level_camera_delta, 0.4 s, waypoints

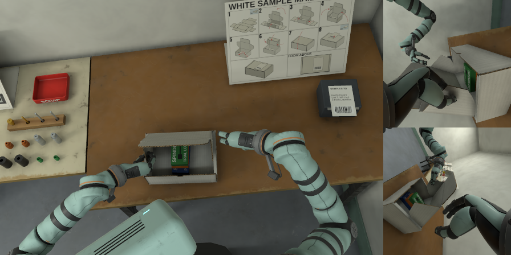R 26 967 420, -20 87 45, -94 -30 15, 31, tips 13 17 105, 18 61 105, 3 61 105. L -226 1054 414, 18 56 81, -98 19 8, 0, tips 12 -27 104, 15 -38 104, 5 -38 104. Base. Camera 1189, -8 90 43, 100 9 0

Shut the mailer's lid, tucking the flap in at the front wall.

R492450519489527521499t500500500i500500500m500500501 L500501501500500500500t502488497i501506497m499505497 B500500500
